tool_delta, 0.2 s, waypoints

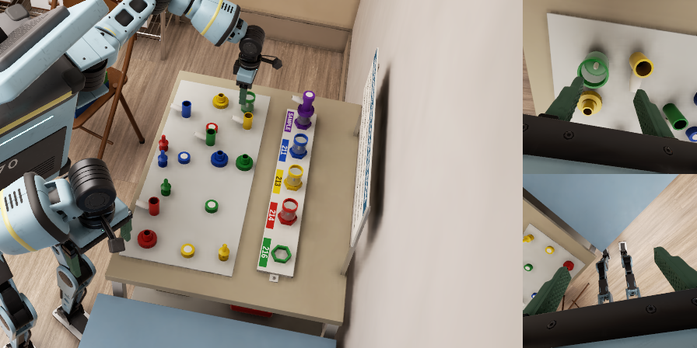R -189 1109 710, 0 100 0, -68 0 -73, 110. L 110 1429 1539, 0 100 0, -25 0 -97, 66. Base. Camera 1534, 9 76 64, 99 -11 0

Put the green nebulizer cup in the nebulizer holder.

R500500500 L465482504500500494500 B500500500
